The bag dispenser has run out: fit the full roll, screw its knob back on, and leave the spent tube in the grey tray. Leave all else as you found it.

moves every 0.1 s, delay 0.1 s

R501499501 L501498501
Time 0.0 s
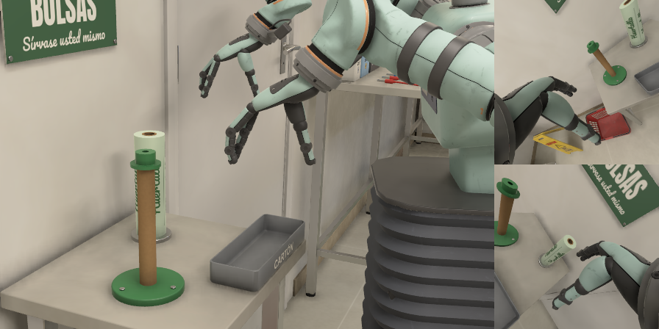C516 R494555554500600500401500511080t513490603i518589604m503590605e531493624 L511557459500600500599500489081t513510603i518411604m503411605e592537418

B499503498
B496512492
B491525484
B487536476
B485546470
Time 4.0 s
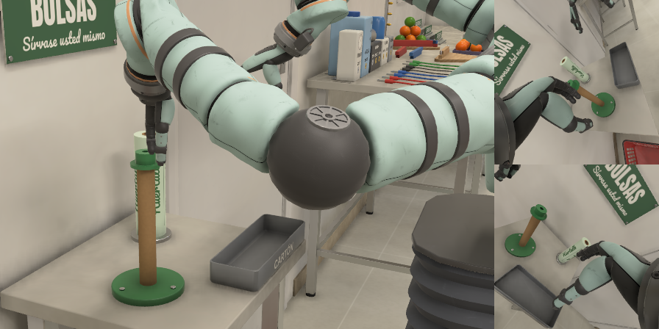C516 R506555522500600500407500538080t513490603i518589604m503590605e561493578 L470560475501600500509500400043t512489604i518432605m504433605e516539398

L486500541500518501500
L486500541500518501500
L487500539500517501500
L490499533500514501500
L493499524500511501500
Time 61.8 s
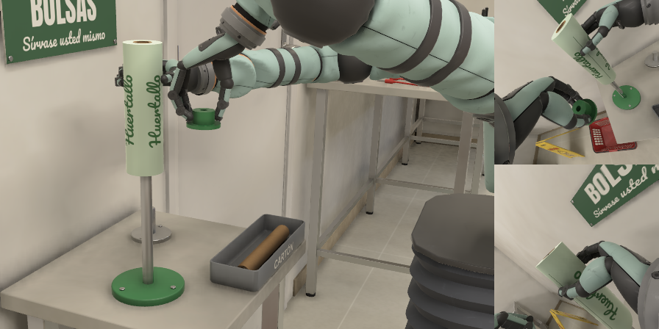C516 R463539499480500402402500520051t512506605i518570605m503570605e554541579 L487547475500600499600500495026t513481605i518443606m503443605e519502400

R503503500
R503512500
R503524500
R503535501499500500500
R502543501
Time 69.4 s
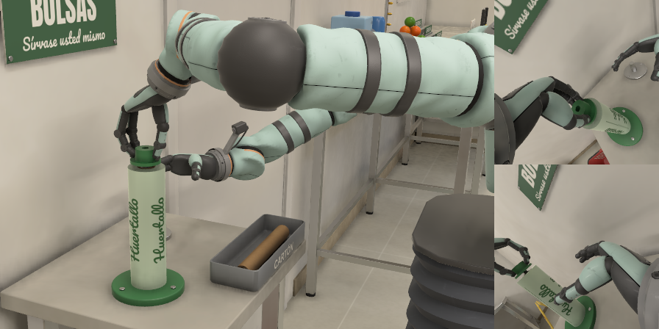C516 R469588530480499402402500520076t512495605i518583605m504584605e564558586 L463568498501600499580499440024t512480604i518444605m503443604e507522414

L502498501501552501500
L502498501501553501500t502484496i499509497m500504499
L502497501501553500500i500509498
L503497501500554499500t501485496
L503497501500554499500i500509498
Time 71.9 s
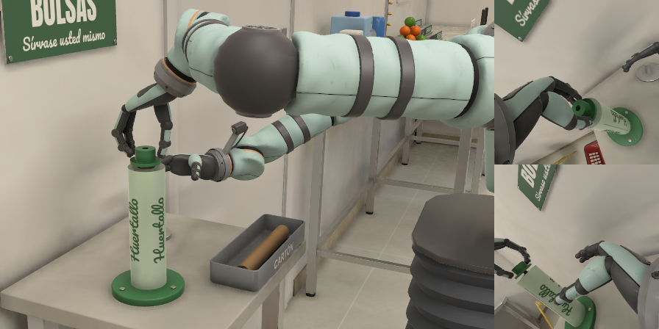C516 R469588530480499402402500520076t512495605i518583605m504584605e564558587 L463567498500600501600500497035t513485605i518437606m504437605e504520426

L501498500499446500500
L501497500499447500500t500496500i500504500m500502501
L502497500499458500500t500494500i500506500m500504501
L502497500499472500500t500494500i500506500m500505500e505483532
Lt500497499i500502499m500501499
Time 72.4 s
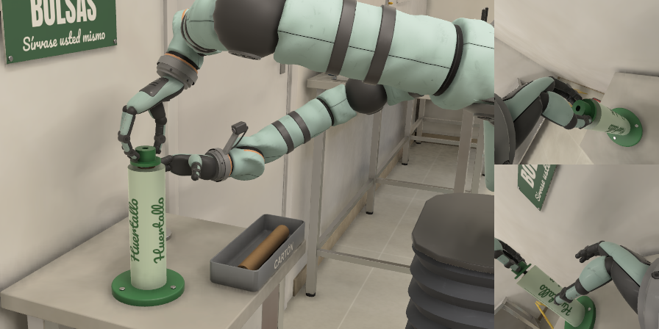C516 R469588531480499402402501520076t512495605i518583605m504584605e564558587 L463567498500600500565500576028t513481605i518441606m504440606e505509448

L501497500500502500500t500492498i500506499m500502499
L502498500500525500500t501485496i499509497m500504498
L503498499500544500500t502483495i499511497m500506498
L502498499500553500500
L502498500500554500500t501484495i500513496m500507498e502520453
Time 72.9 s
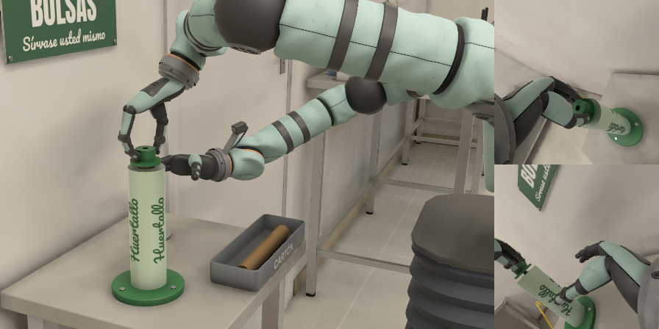C516 R469588531480499402402500520076t512495605i518583605m504584605e564558587 L463567498500600500589500546025t513478604i518441605m503441605e504513434

L502498500500554500500
L502498500500555499500
L502498500500555499500
L502498500501554500500
L502498500501554500500
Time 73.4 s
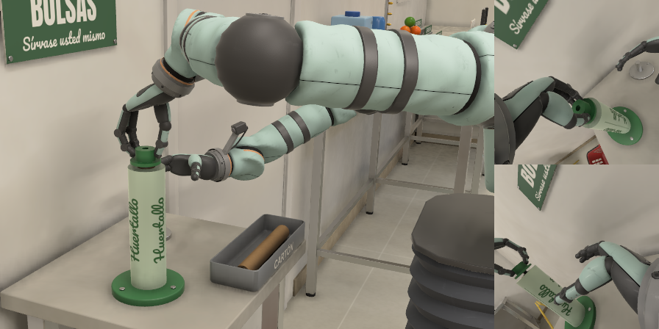C516 R469588530480499402402501520076t512495605i518583605m504584605e564558587 L464567498500600498585499447024t513479604i518442605m503442605e507522414

L502498500501554500500
L501498500500555500500
L501498500500555500500
L502498500500555500500
L502498500500555500500t500482495i499512497m501504499
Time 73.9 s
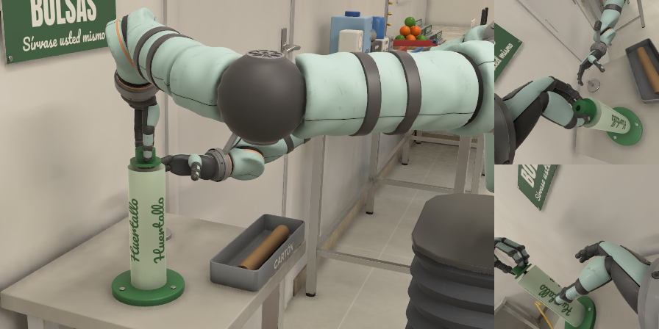C516 R469588530480499402402501520076t512495605i518583605m504584605e564558587 L464567497500600500490500401024t514479604i518443605m503442605e505531419

L502498500500555500500
L502497500499553500500t500487497i499509498m501503499e492499565
L502497501499542501500t500495499i500503499m500501499
L502498501499529501500t500501500i500500499m499500500e501496547
L503498500498515501500t499501500i500499500m499499500
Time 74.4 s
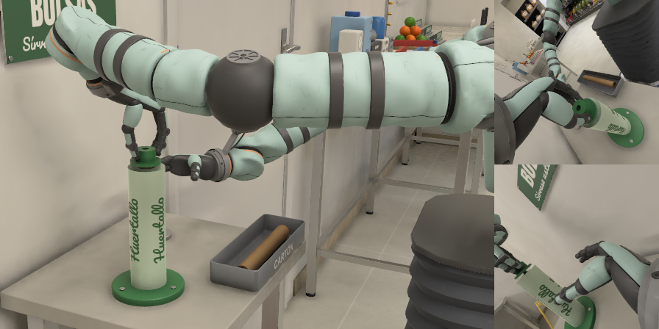C516 R469588530480499402402501520076t512495605i518583605m504584605e564558587 L463567497500600501422501437026t515480604i518442605m503442605e503531445

L503498500498505501500t499502500i500498500m500498500
Lt499501500i500497500m500497500
Lt499502500m500497500
hold
hold
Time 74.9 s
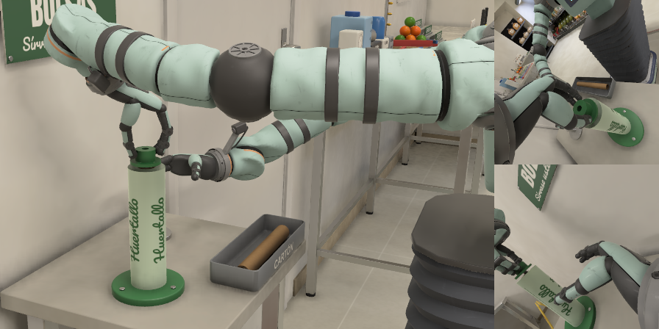C516 R469588531480499402402500520076t512495605i518583605m504584605e564558587 L463567497500600500417500444033t514484605i518438605m503438605e503531448

Li500499500
L503499499t499501500
Li499499500m501499500
L503498499
hold
hold
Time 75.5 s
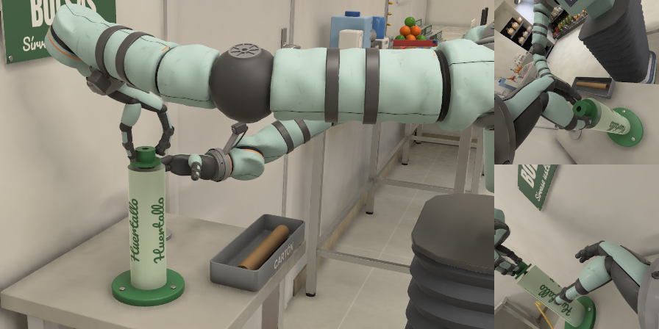C516 R469588530480499402402500520076t512495605i518583605m504584605e564558587 L464567497500600500417500444035t513484605i518437605m504437605e503531447

L503499500500477500500
L503499500500454500500
L502498498501445501500
L502497499501444501500
L502498501501444500500
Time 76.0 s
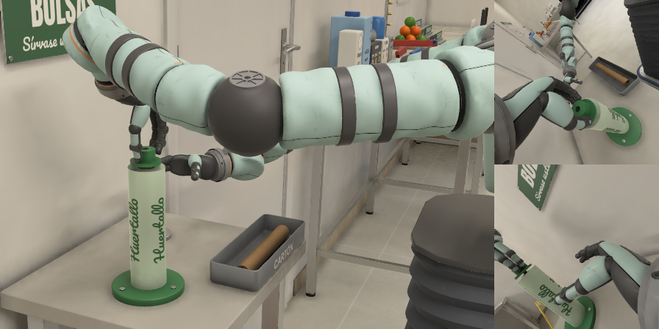C516 R469588530480499402402500520076t512495605i518583605m504584605e564558587 L464567497500600498478498402035t513485605i517437605m504437605e505536423

L501498502501445500500
L501498502501445501500
L501498502501445501500
L501498502501446501500
L501498502501445501500
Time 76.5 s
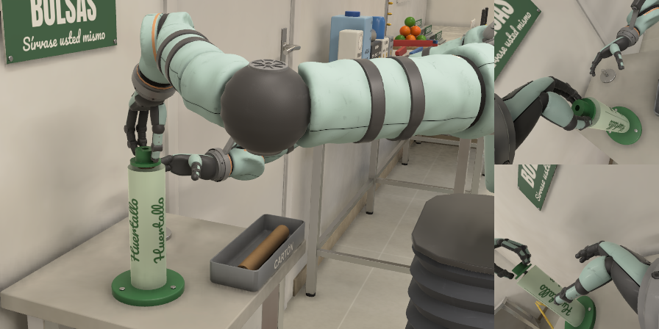C516 R469588530480499402402500520076t512495605i518583605m504584605e564558587 L464568497500600499580499439035t513485605i517437605m504437605e508529413

L501498502501444501500
L500497501500444500500
L500497501500444500500
L500498500500445501500
L501498500499445501500
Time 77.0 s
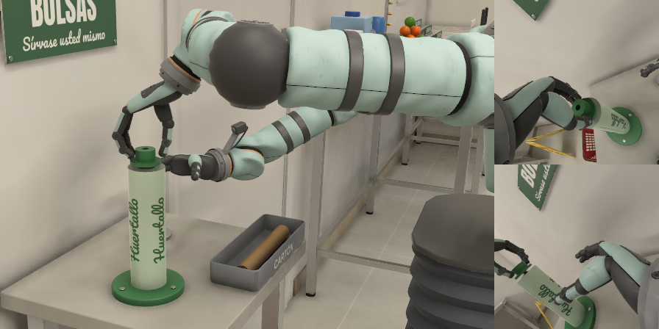C516 R469588530480499402402500520076t512495605i518583605m504584605e564558587 L463568498500600501596500529035t513485605i517437605m504437605e503520431

L501498500499447500500t500496500i500502501m500502501
L501497500499459500500t500494500i500504501m500504501e503477543
L502497500499474500500i500505500m500505500e507472533
Lt500498499i500502499m500501499e506479520
L501497499500503500500t500494499i500505499m500502499
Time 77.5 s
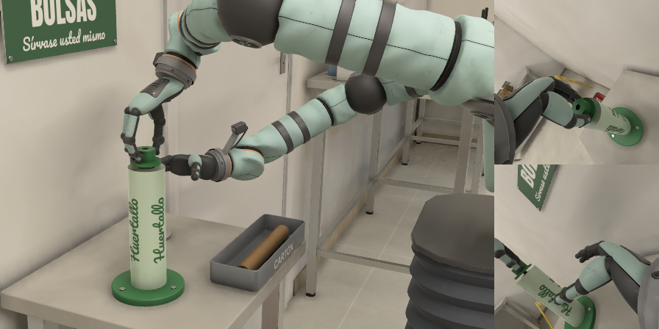C516 R469588531480499402402500520076t512495605i518583605m504584605e564558587 L463567498500600499560501580028t513480605i518440606m504440605e506507449

L502498500500525500500t501487497i500509498m500504499
L502499500500544499500t502482495i500512497m500506498
L502498500500552499500t501484495
L502498500501554500500t501484495i499513496m500507498
L502498500501555500500i499513497
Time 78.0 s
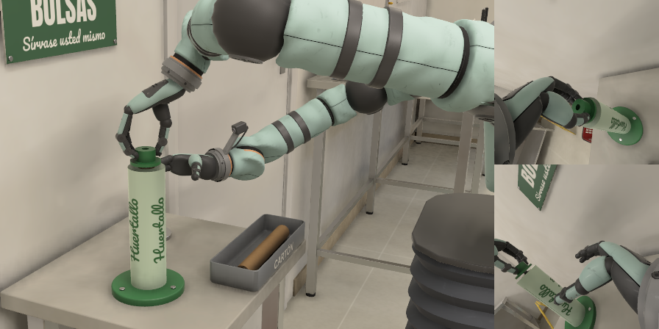C516 R469588530480499402402500520076t512495605i518583605m504584605e564558586 L464568498500600500600500506024t513478604i518441605m503441605e504514429

L502498500500554500500
L503498500500554500500i500512497
L503498500500555500500
L502498500501555499500
L502498500501554499500
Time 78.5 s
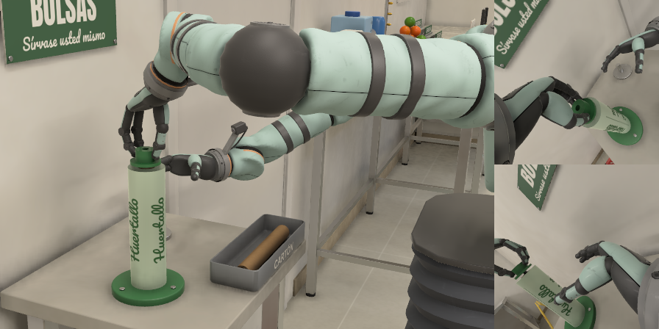C516 R469588530480499402402501520076t512495605i518583605m504584605e564558586 L464568497500600499565499424024t513478604i518442605m503441605e508523412

L502498500500554500500
L502498500500554500500
L502498500500555500500
L502498501500555500500
L502498501500555500500
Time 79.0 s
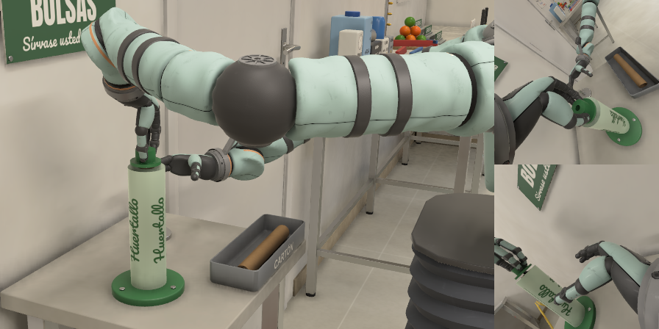C516 R469588530480499402402501520076t512495605i518583605m504584605e564558586 L464568497500600500470500405024t513479604i518443605m503442605e504531424

L503497501500553501500t500488497i499508498m500504499e491501563
L503497501500542501500t500496499i500502499m500501499
L503498501499528501500t499500500i500499500m500499500e499497545
Lt500500499i500498500m500498500
L504498500498498501500t499500500i500498500m500497500
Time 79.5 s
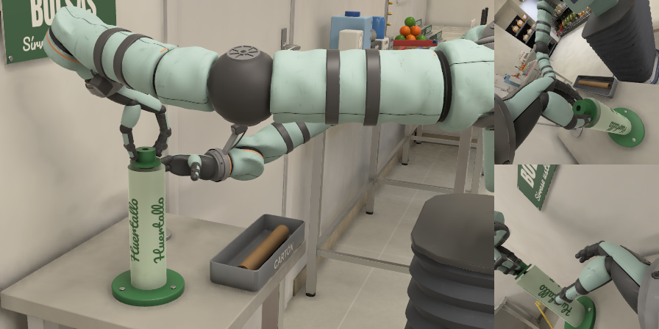C516 R469588530480499402402500520076t512495605i518583605m504584605e564558587 L464568497500600501419501442029t513482604i518441605m503441605e503531446

L503498500498476500500t499500500i500497500m500497500
L502498500499456500500t500501500i500497500m500497500
L502498499500447501500
L502498499500445501500
L502498501500445500500i500499500
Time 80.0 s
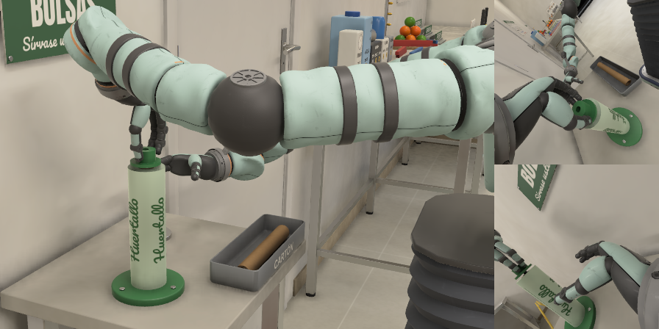C516 R469588530480499402402500520076t512495605i518583605m504584605e564558587 L464567497500600498490498400034t513484604i518438605m503437605e505536422

L501499502501445500500t500501500
L501499502501445501500
L502498501501447501500
L502498501501447501500
L501498501500446500500
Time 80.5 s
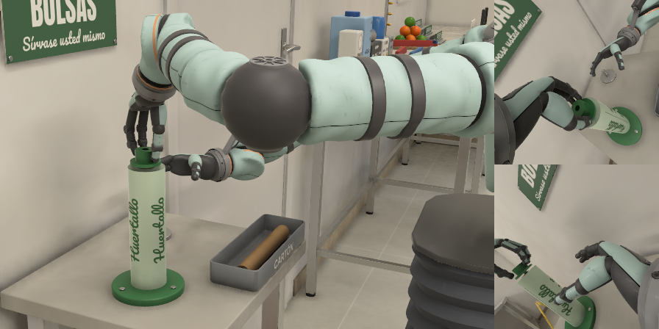C516 R469588530480499402402500520076t512495605i518583605m504584605e564558586 L464568497500600499580499440035t513484604i518437605m503437605e508528412

L500498502500445500500
L500498502500445501500
L500498501500445501500
L500498500500445500500
L501498500499446500500e496475550
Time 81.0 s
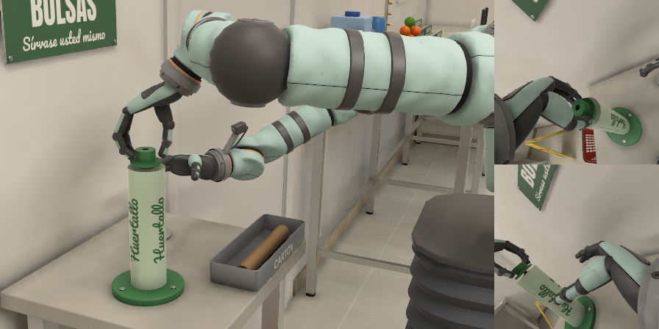C516 R469588530480499402402500520076t512495605i518583605m504584605e564558586 L463568498500600501596499528035t513484604i518437605m503437605e504520431

L501497500498448500500t500497500i500502500m500502500
L501496500499458500500t500495500i500504500m500504500
L502497500499472500500i500504500m500504500e506479532
L502498499499486500500t500496500i500504500m500504500
L501497499500495500500t500499500i500501500m501500500e503492510
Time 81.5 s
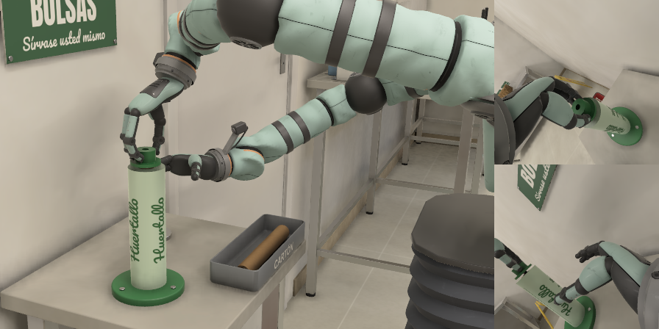C516 R469588531480499402402500520076t512495605i518583605m504584605e564558587 L463568498500600499559501580027t513480604i518440605m503440605e506508449

L502498499t500493498i499504499m501501499e501498504
Lt501487497i499508498m500504499
L502498500500504500500t501485495i499510497m500505498
L502498500500523500500t501485496i499512497m500507498
L502498500500544500500
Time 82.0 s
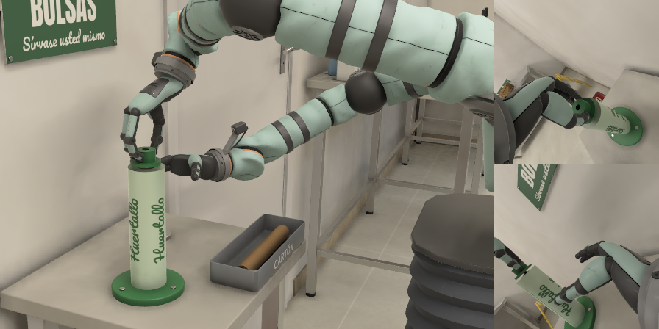C516 R469588531480499402402500520076t512495605i518583605m504584605e564558587 L463568498500600499576500565023t514477604i518441605m503441605e505507446

L503498499500553500500
L503498499500555500500
L502498500501555500500t499486496
L503498500501555500500
L503498500500555500500
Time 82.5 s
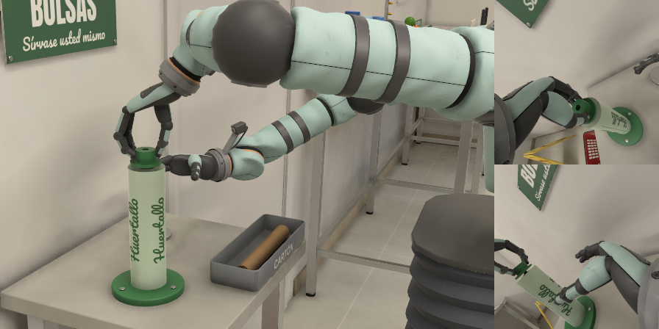C516 R469588530480499402402501520076t512495605i518583605m504584605e564558587 L464568498500600499597500477023t514477604i517441605m503441605e506518420

L503498500500556499500
L503498500500555499500
L502498500501555499500
L502498500501555499500
L502498500501555500500
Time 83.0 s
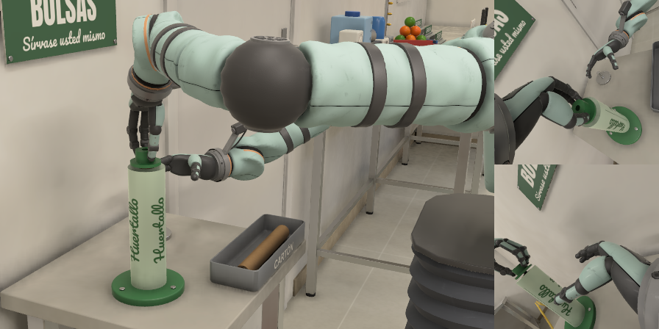C516 R469588530480499402402501520076t512495605i518583605m504584605e564558587 L464568497500600499530499405023t513477604i517442605m503441605e508527413

L502498500501556500500
L502498500500556500500
L502498501500556500500
L502497501500553500500t501489497i500508498m500504499
L503498501499541501500t500496499i500502500m500501500e496500558
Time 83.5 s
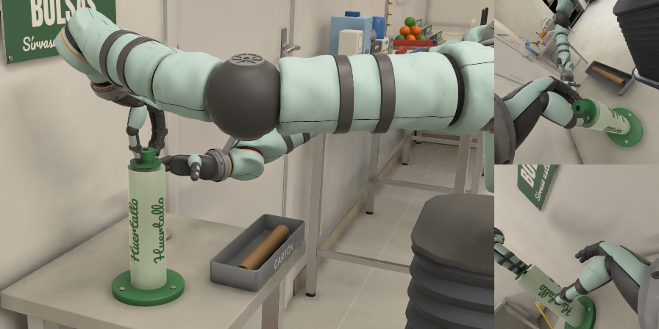C516 R469588530480499402402501520076t512495605i518583605m504584605e564558587 L463568497501600501433501426023t513478604i517443605m503442605e503531437

L503498501499526501500t499500500i500499500m500499500
Lt499500500i500498500m500498500
L503498500499497501500t499500500i500497500m500497500
L503499500498475501500t499501500i500497500m500496500
L502499500499456500500t499501499i500497500
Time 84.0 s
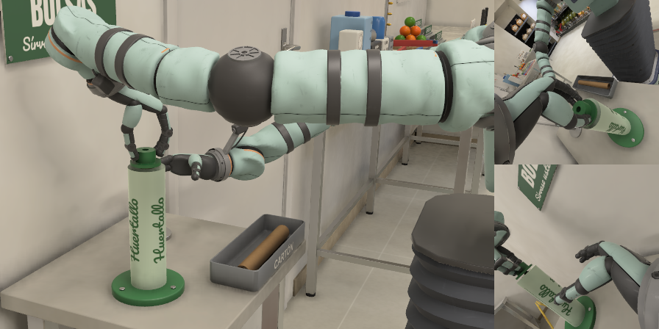C516 R469588531480499402402500520076t512495605i518583605m504584605e564558587 L464568497500600500428500430030t513482605i517439605m503439605e503533440

L502498500500447500500m500499500
L502498500500445501500
L502498501500445501500
L502498501501445500500t500501500
L501499502501446500500t500502501m500499500e507489479
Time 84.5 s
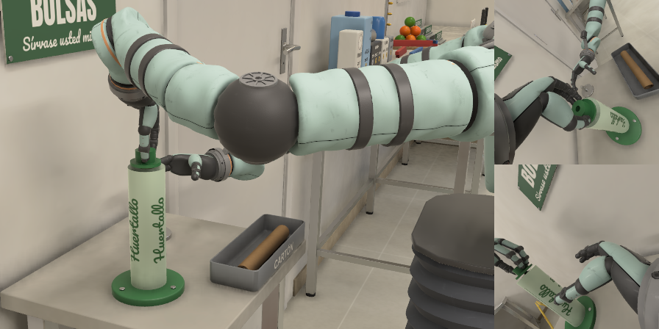C516 R469588530480499402402500520076t512495605i518583605m504584605e564558587 L464568497500600499522499402032t513482604i517438605m503438605e507533415

L501499502501447501500
L501498502501446501500
L501497501501445501500
L501498501500445500500
L501498501500445500500
